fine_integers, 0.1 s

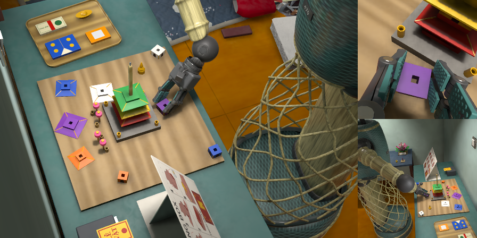R 548 -87 48, 61 31 -73, 45 -89 -1, 42. Camera 821 884 1478, -18 -52 -83, -97 22 7
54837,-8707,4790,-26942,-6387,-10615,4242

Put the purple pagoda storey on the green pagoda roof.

54883,-8690,4775,-26961,-6383,-10607,3909
